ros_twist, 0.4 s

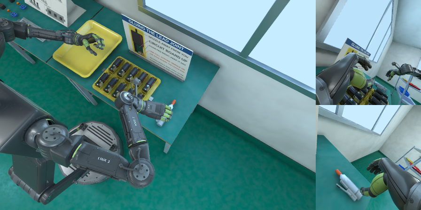R 407 -435 938, 22 -21 -95, 35 -89 28, 59, tips 15 10 124, 21 84 126, 4 83 126, -13 84 121, -28 85 109. L 491 22 995, -35 -93 -13, -78 37 -50, 31, tips 15 -24 125, 24 -69 125, 7 -69 125, -10 -41 66, -22 -39 59. Base. Camera 145 -580 1797, 30 20 -93, 55 -84 0

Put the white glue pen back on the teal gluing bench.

finished: true
